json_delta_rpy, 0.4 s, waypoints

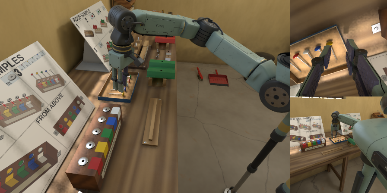R 768 131 86, 9 1 -100, 8 100 2, 29. Base. Camera 438 604 479, 34 -71 -62, -90 -44 1

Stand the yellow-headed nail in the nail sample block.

{"arm": {"position": {"x": 5.3, "y": -26.6, "z": -35.3}, "rotation": {"roll": -0.9, "pitch": -1.5, "yaw": 21.0}}, "base": {"forward": 0.3, "left": -0.2, "turn_left": 0.0}}
